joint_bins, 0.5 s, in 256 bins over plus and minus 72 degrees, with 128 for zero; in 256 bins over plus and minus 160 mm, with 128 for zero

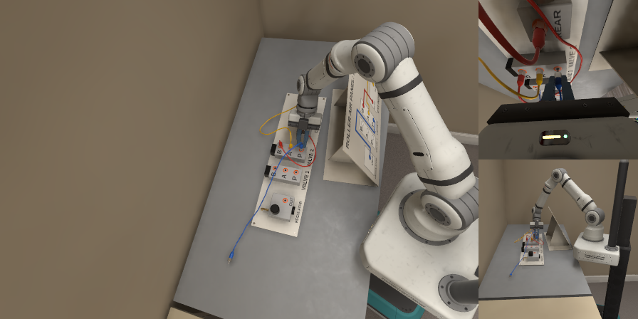R joints 17 45 106 32 57 -153, 516 -35 933, -21 53 -82, -93 -37 -1, 12. Torso joints 590. Base. Camera 229 406 1940, 39 -23 -89, -78 -60 -19

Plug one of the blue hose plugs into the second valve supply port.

128 130 127 128 127 127 0 128 128 128 128
